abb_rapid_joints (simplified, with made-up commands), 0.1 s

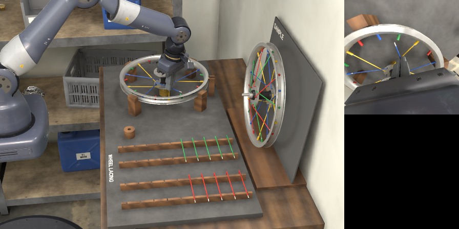R joints -8 54 62 8 70 53, 596 106 103, -11 12 -99, -75 -66 0, 1. Torso joints 542. Base. Camera 334 -1432 1036, 14 82 -56, 98 -17 0
MoveAbsJ [-7.9,53.5,62.3,8.5,69.6,52.9], v10, fine, tool0;
g_MoveTo 1.3;
Set_torso [541.9];
Set_base [0.0,0.0,0.0];

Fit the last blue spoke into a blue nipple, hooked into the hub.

MoveAbsJ [-7.7,53.5,62.2,8.4,69.6,52.7], v20, fine, tool0;
g_MoveTo 0.3;
